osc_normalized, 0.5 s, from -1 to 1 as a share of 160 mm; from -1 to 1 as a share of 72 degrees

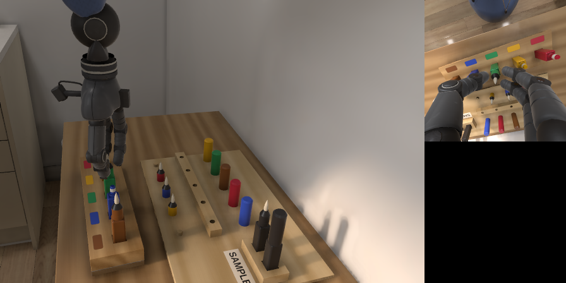R 594 -17 124, 0 0 -100, 12 99 0, 25, tips 0 -25 177, 15 23 178, -15 22 178. Camera 718 -651 517, 11 87 -47, 99 -9 6

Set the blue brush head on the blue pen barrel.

[0.183, 0.067, 0.333, -0.002, -0.001, 0.332, 0.68, 0.000, 0.000, 0.000, 0.000, 0.000, 0.000, 0.000, 0.000, 0.000]
